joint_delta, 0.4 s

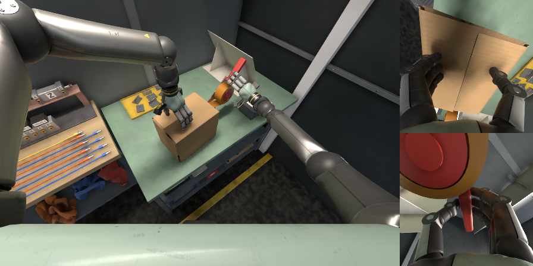R joints 40 25 -44 52 -2 31 1, 825 -171 240, 80 58 13, -47 48 74, 15, tips 0 -18 144, 23 15 146, 0 15 146, -23 16 147. L joints 108 16 -125 86 -60 21 33, 578 102 212, -2 -2 -100, 60 80 -3, 92, tips 0 55 145, 23 -54 147, 0 -54 146, -23 -55 146. Torso joints 834. Base. Head 0 55. Camera 126 -1 750, 57 0 -82, 0 -100 0

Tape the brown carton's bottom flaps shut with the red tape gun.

R502499500498498500503485t500533481i500481492m500481491r500481492 L493497496494502501495501t500501500i500500500m500500500r500501501 B500500500
